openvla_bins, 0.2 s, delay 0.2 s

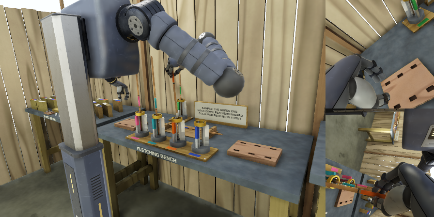R 48 -166 996, -23 48 85, -94 13 -32, 3, tips 15 35 124, 24 55 126, 6 52 125, -10 42 58, -21 41 52. L -269 -67 1403, 7 97 25, -63 23 -74, 28, tips 15 -25 125, 24 -68 126, 6 -69 126, -10 -40 66, -22 -39 60. Base. Camera 1221, -6 -97 -24

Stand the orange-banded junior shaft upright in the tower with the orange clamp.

132 131 132 128 128 128 0 128 128 128 128 128 128 128 128 128 128 128 128 128 128 128 128 128 128 128 128 128 74 128 128 128 128 128 128 128 128 128 128 128 128 128 128 128 128 128 128
